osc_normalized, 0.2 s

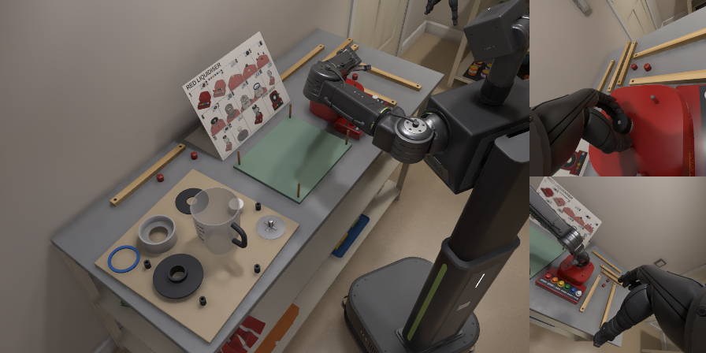R 449 -155 1286, 0 0 -100, 94 35 0, 81, tips 13 -10 103, 18 89 104, 3 90 105, -11 90 102, -24 88 86. L 640 68 958, -1 1 -100, -98 22 2, 35, tips 12 -16 104, 21 -63 105, 5 -63 105, -8 -34 50, -18 -33 45. Base. Camera -583 884 2051, 62 -26 -74, -40 -92 -1

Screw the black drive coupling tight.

[0.001, -0.002, -0.001, 0.000, 0.000, 0.000, -1.00, 0.000, 0.000, 0.000, 0.000, 0.000, 0.000, 0.000, 0.000, 0.000, 0.000, 0.000, 0.000, 0.000, 0.000, 0.000, 0.001, -0.003, 0.004, -0.003, -0.002, 0.126, 0.12, 0.000, 0.000, 0.000, 0.000, 0.000, 0.000, 0.000, 0.000, 0.000, -0.003, 0.000, 0.006, 0.000, 0.000, 0.000, 0.000, 0.000, 0.000]
